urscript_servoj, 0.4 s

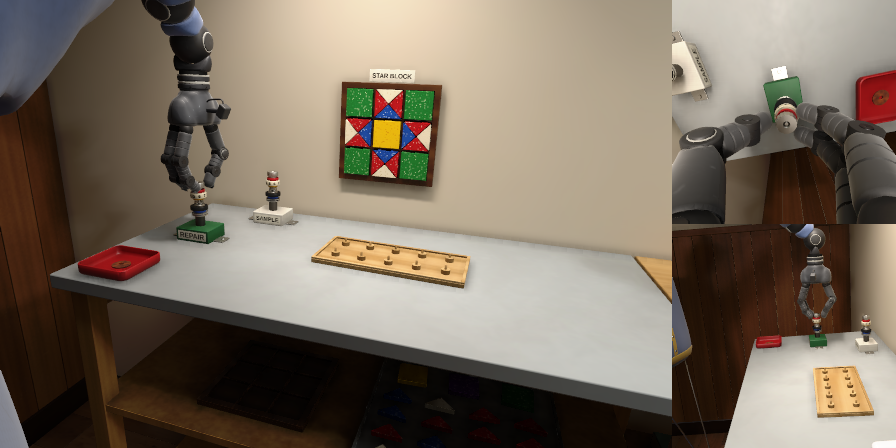R joints 135 -16 -122 91 -41 42 17, 625 333 125, -1 0 -100, -99 -12 1, 26, tips 0 -25 177, 15 23 178, -15 24 178. Torso joints 464. Camera 105 -457 331, 74 60 -31, 64 -77 3
servoj([2.3609, -0.2821, -2.1289, 1.5943, -0.7217, 0.7406, 0.2958])
rq_move(211)
set_thumb([0.000, -0.025, 0.177])
set_index([0.015, 0.023, 0.178])
set_middle([-0.015, 0.024, 0.178])
set_torso([0.464])

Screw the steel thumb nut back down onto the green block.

servoj([2.3621, -0.2873, -2.1289, 1.5935, -0.7200, 0.7368, -0.3933])
set_thumb([0.000, -0.025, 0.176])
set_index([0.015, 0.024, 0.178])
set_torso([0.465])
